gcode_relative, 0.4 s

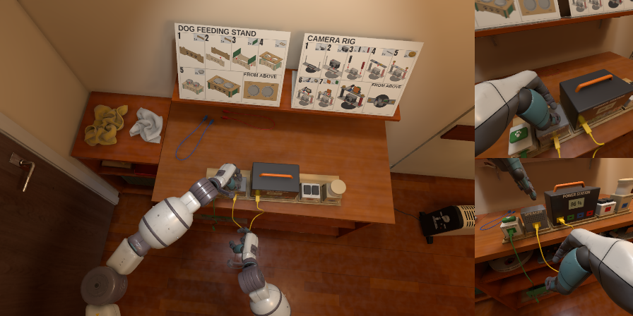R 618 -342 772, 48 36 -80, 59 -81 -1, 24, tips 22 27 153, 22 89 155, 9 54 93. L 819 -418 917, -19 -38 -90, -90 44 0, 3, tips 21 -41 153, 24 -75 155, 9 -54 93. Base. Camera 443 -276 2181, 36 -13 -93, -32 -95 1

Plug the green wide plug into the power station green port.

T1 G91 G1 X5.4 Y49.6 Z-27.0 A-4.9 B4.1 C19.6 S23.3
T2 G91 G1 X0.0 Y0.0 Z0.0 A0.0 B0.0 C0.0 S2.9
